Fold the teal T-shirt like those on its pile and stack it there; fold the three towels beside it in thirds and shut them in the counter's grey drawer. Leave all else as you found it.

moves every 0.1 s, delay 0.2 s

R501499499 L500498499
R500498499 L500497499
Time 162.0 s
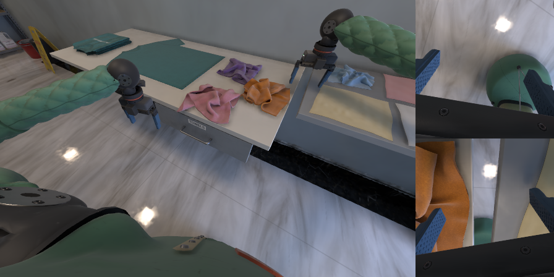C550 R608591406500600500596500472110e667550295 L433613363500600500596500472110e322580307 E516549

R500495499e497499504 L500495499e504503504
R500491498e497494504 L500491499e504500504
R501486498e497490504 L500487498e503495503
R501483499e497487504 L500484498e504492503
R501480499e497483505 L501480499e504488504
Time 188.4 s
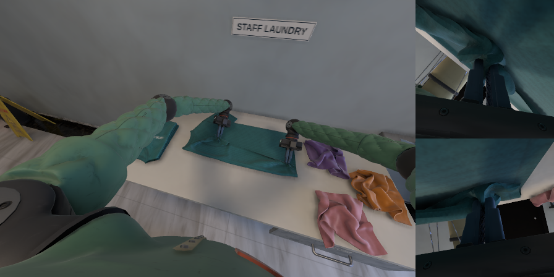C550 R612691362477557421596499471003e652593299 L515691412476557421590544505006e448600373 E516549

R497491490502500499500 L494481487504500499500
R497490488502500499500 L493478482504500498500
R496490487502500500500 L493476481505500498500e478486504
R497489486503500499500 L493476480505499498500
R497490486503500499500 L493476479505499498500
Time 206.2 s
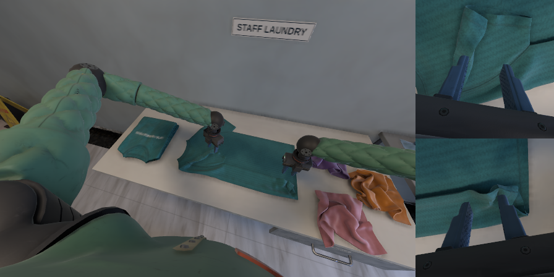C550 R598677338500600498596500472033e682568261 L503677376498600498566500425042e390569373 E516549

R491506484 L492506479501502499497
R495503491501500500500 L495503488501501499497
R498500497 L498501496500500500497
hold
hold
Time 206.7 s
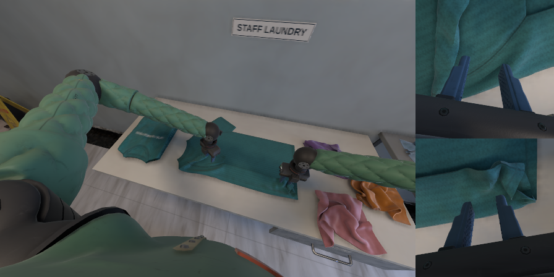C550 R594681330500600500596500471029e683572258 L500681365500600501562500422039e385573371 E516549

L499498499
hold
hold
hold
R496501501 L501501501
R494504503500500500495 L503505502500501500494
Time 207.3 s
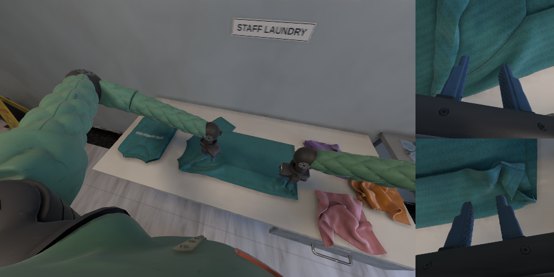C550 R594681330500600501596500471029e683572258 L500680365500600500563500422039e385573371 E516549

R491508505 L505509504
R490511507500500500490 L507512506500501500485
R490515508 L507515509500501500500e515508505
R492517508500500500494 L507517510500502499490e516507505
R495518507 L506518511501502499500e514511503
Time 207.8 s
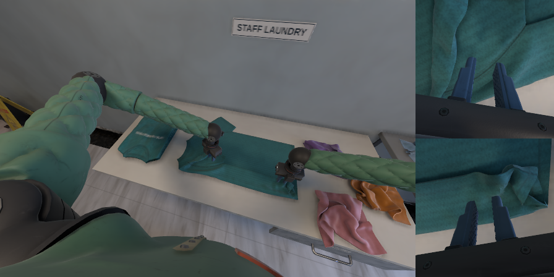C550 R591685333500600500596500472019e681574262 L503685367500600500562500421024e388575372 E516549

R498517505 L503518511501502500500e511511502
R506516501500500500500 L498517511e508510501
R513512498 L494512512
R519507496 L489507514
R521502495e505495491 L487501516
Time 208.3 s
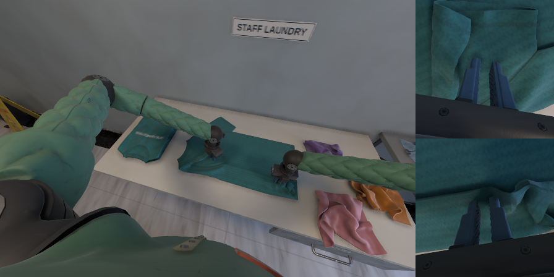C550 R591694335500600500596500471013e678579267 L505694373500600500559500419014e393579372 E516549

R523499494 L485499517
R523498494 L484499518
R523498493 L484499518
R523499493 L484499518
R523499494 L484499518e496496499
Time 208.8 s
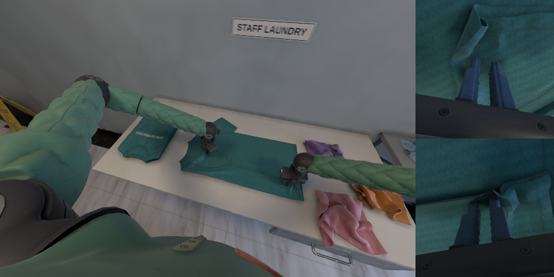C550 R602695333500600500596500472013e682577259 L498696382500600500559500420014e389578371 E516549

R523499494 L483499519
R522498495 L485498519
R520498495e503495493 L485499519
R519496496 L486497519
R517494497 L487494519
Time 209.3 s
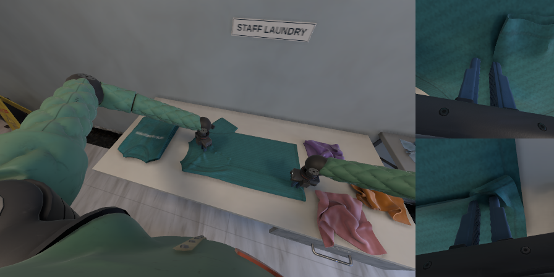C550 R614696330500600500596500471013e685574250 L490696392500600500559500419014e384576369 E516549

R514489499 L490488517
R511483501500500500503 L493483514500500500503
R506479502 L496479512e503490503
R502478501500500500508 L499478511500500500508
R498476502 L503477511
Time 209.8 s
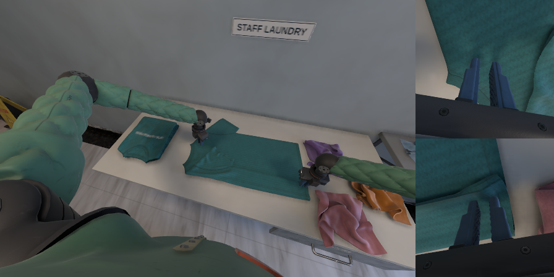C550 R622691330500600500596500471016e687571243 L486691401500600500559500420017e380573368 E516549

R495476504500500499504 L504478508500500500504
R492477504 L506477506
R489478504499500500503e498493513 L507477505500500500503
R488479504 L508479503
R488482504 L508483502e511494506
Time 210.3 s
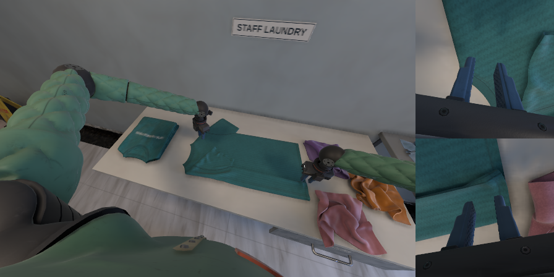C550 R621680332500600500596500472029e688567241 L488680406500600500559500419029e380568369 E516549

R489486502 L507487501
R492490501 L505490499
R495494500 L502494498
hold
hold
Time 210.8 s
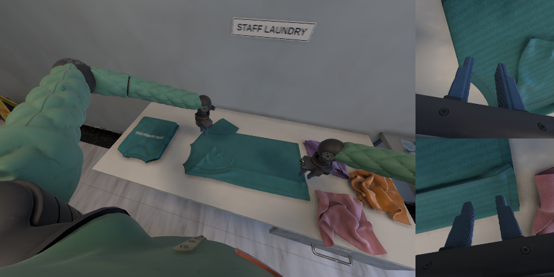C550 R616673333500600499596500472028e688564244 L492673407500600500559500420029e382564370 E516549

hold
R501498506501500500503 L503499504500500499503
R503498514501500500504 L508498510500500499504
R506498524 L514498516
R507498532500501500500 L519498521500499500506
R509497538e490500534 L523498525e534504513
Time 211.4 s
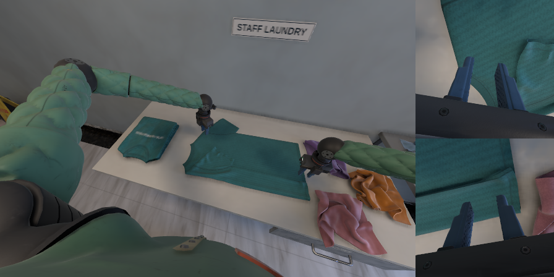C550 R617672336500600500596500471032e688564246 L494672409501600500559500419029e384564371 E516549

R509496541500501499505 L524497528500499500503e536502513
R510495544500501499500 L526495529
R509496543 L525496528501499500500
R510495543501501500500 L525496528
R510495543501501500504e485504535 L525496528501499500504
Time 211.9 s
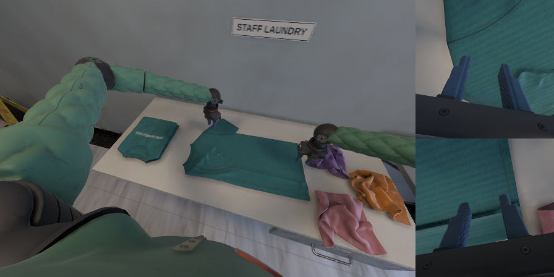C550 R621672355500600499595500470037e683564258 L505672422500600499560499420038e398565376 E516549

R510495544e483502538 L526496529
R509496543501501499500 L525496529
R509496540 L523497527e542509506
R508496535501501500503 L520496523500499499503e541508506
R506496528501501500500 L516496518e533509503
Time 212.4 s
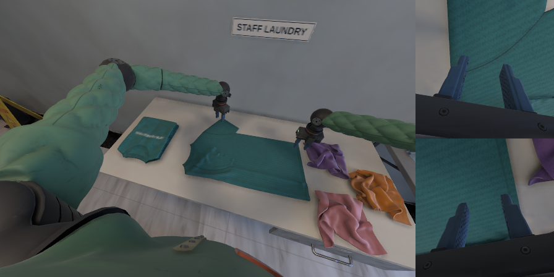C550 R627671378500600500595500468041e677564273 L519671437500600500561500421042e414568380 E516549

R504497518 L511497512
R501497509 L506497505501500500500
R500497503 L501498501
hold
hold
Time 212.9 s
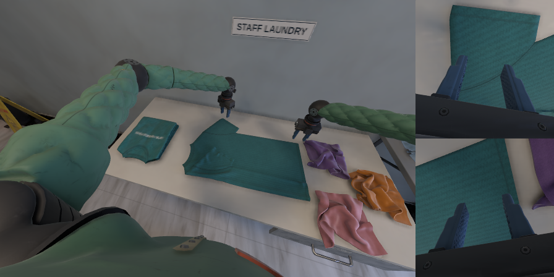C550 R630670391500600500594500467044e673565280 L526670445501600499562499422045e425569381 E516549

R501504503498500500500 L500504504499499501500
R504510508496499501500 L502510508498498502500
R506518514494498502500 L504519513496497504500
R508524518492497502497 L506524518495497506497
R510529520489496502497 L507529520494496508500
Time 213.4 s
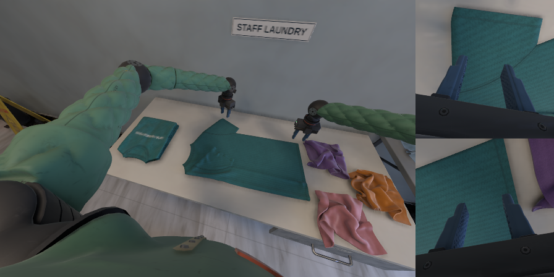C550 R631672393499600498595500468044e671567283 L527672447499600498563499422045e428571381 E516549

R510530519488495503500e460528545 L506530519494495509500
R506528512489495503500 L503528512494495509500
R502524506491496502500 L501524505495496508500
R500519501495498501500 L498519499497497504500
R498516499498499500500 L498515497
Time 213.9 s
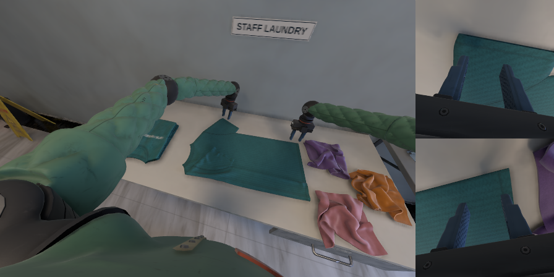C550 R636687401494598479597500475041e658577298 L530687456486598486569499428042e454584377 E516549

R499509498 L496508498
hold
hold
hold
R499499499 L499499498
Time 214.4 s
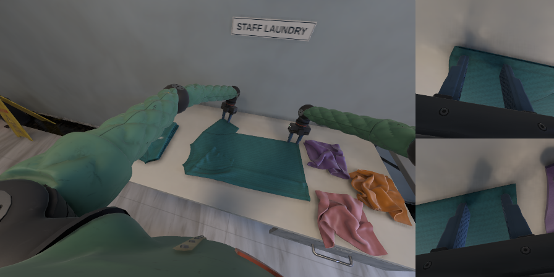C550 R636694402494596474597500477041e653582302 L530694456484597483571499429042e463590375 E516549

R499503499 L498503498
R499507498 L498506497
R499506498 L498506497
R499503498 L498503497
hold
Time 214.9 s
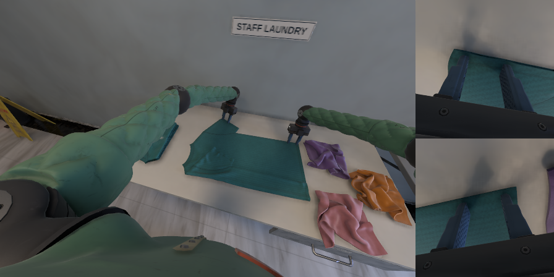C550 R636696402494596474597500477041e652584302 L530696456483597483571500429042e464591374 E516549

R499502498
L498502498
R499501499500500500493 L498501497500500501493
R498501499
R496501499500500500490 L500501496500501500490
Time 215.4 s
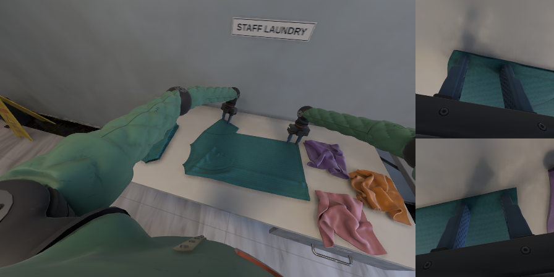C550 R636697403494597475597500477041e652584303 L530697457483597483571500429042e465592375 E516549

R495501499500500500494 L500501495500500500494
R495500500500500500490 L500501494500500500490
R495500500 L500501495
R495500499500500500495 L500501495500500500495
R495500499 L501501494
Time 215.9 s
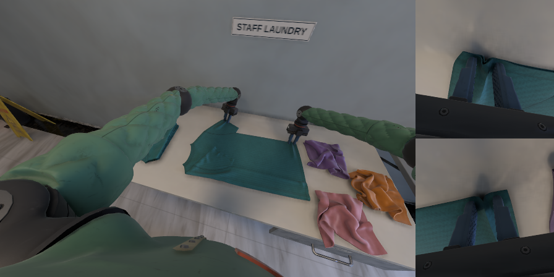C550 R635696403494597475597500477022e652584304 L531696456483597483571500429022e465592375 E516549

R496500499500500500494 L500500495500500500494
R495500500 L501501495
R495501500500501500496 L500501495500500500497
R495501500 L501501494
R496500499500500500495 L500501495500500500495
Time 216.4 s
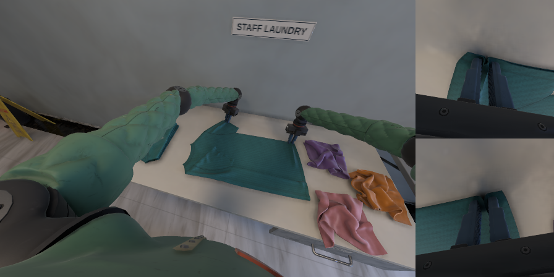C550 R633696403494597475597500477011e651584304 L532696455483597483571501429011e465592374 E516549

R495500499 L501501495
R495501499 L501501495
hold
hold
R498500499
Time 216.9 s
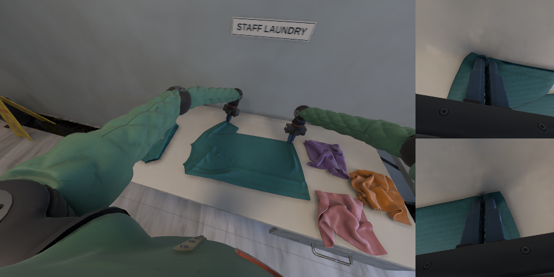C550 R631696404494597475597500477003e651585304 L534696453482597483571501429004e465592375 E516549

hold
hold
R499501499
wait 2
R498498498501500499500 L497496495501500499500
R498495496503500499500 L496490492503500499500
R498491494505500499500 L494481489505500498500
R498487492507500498500 L494472485506500498500
